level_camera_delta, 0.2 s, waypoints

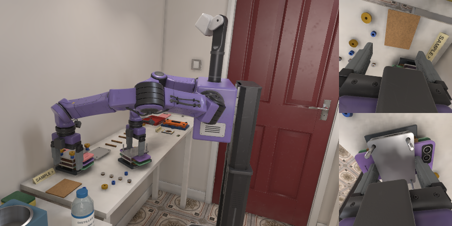R -136 502 1101, 0 100 0, -72 0 69, 79. L -362 462 857, 1 100 0, -95 1 32, 94. Base. Camera 566, 2 27 96, 100 -6 0

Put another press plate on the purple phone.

R501501500500500500504 L490545502500501501500 B500500500
